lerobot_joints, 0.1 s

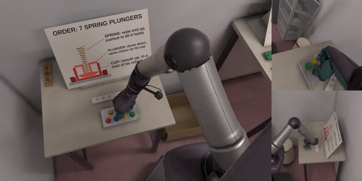R joints -32 47 -4 103 -122 -57 32, 344 302 21, -4 10 -99, -66 75 10, 4, tips 17 33 107, 18 61 108, 6 43 74, -10 40 66, -22 40 59. Torso joints 646. Base. Camera -7 271 898, 47 -3 -88, -10 -100 -2
{"j1.pos": -32.1, "j2.pos": 47.0, "j3.pos": -4.5, "j4.pos": 103.4, "j5.pos": -122.0, "j6.pos": -56.9, "j7.pos": 31.8, "grip.pos": 4, "thumb_x.pos": 17.3, "thumb_y.pos": 33.1, "thumb_z.pos": 106.6, "index_x.pos": 18.2, "index_y.pos": 60.9, "index_z.pos": 107.6, "middle_x.pos": 6.0, "middle_y.pos": 43.0, "middle_z.pos": 74.3, "ring_x.pos": -10.1, "ring_y.pos": 40.2, "ring_z.pos": 65.8, "little_x.pos": -21.7, "little_y.pos": 39.6, "little_z.pos": 59.2, "t1.pos": 646.2, "forward.pos": 0.0, "left.pos": 0.0, "turn_left.pos": 0.0}

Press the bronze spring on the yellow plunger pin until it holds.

{"j1.pos": -32.5, "j2.pos": 45.7, "j3.pos": -4.9, "j4.pos": 103.4, "j5.pos": -122.5, "j6.pos": -57.5, "j7.pos": 33.1, "grip.pos": 4, "thumb_x.pos": 17.3, "thumb_y.pos": 32.8, "thumb_z.pos": 106.5, "index_x.pos": 17.3, "index_y.pos": 60.7, "index_z.pos": 109.1, "middle_x.pos": 5.9, "middle_y.pos": 43.2, "middle_z.pos": 74.5, "ring_x.pos": -10.1, "ring_y.pos": 40.2, "ring_z.pos": 65.4, "little_x.pos": -21.3, "little_y.pos": 39.6, "little_z.pos": 58.8, "t1.pos": 646.2, "forward.pos": -0.2, "left.pos": -0.2, "turn_left.pos": 0.0}
